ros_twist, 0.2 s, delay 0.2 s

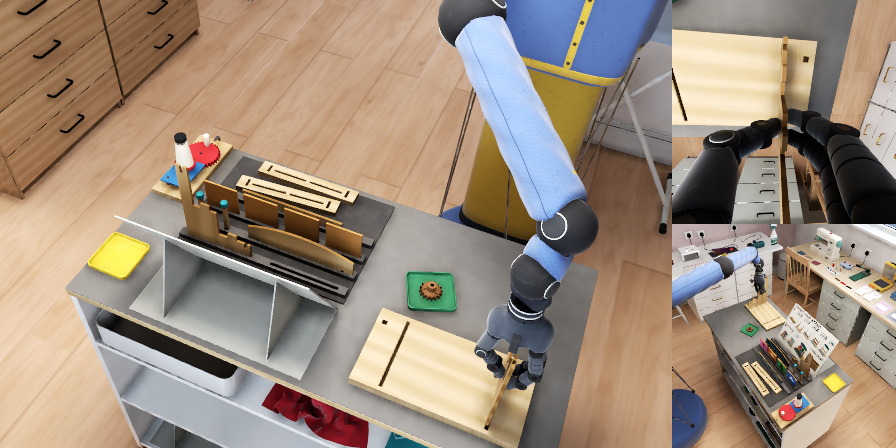R 990 168 999, 6 7 -100, -3 100 7, 0, tips 0 -13 176, 15 10 178, -15 10 178. Base. Camera 1704 129 2095, -61 -27 -74, -44 90 3

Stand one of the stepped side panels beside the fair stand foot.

twist: {linear: {x: 0.004, y: 0.003, z: -0.024}, angular: {x: 0.01, y: 0.00, z: 0.05}}
gripper: {position: 0.000}
thumb: {thumb_x: 0.000, thumb_y: 0.000, thumb_z: 0.000}
index: {index_x: 0.000, index_y: 0.000, index_z: 0.000}
middle: {middle_x: 0.000, middle_y: 0.000, middle_z: 0.000}
cmd_vel: {linear: {x: 0.000, y: 0.000}, angular: {z: 0.00}}
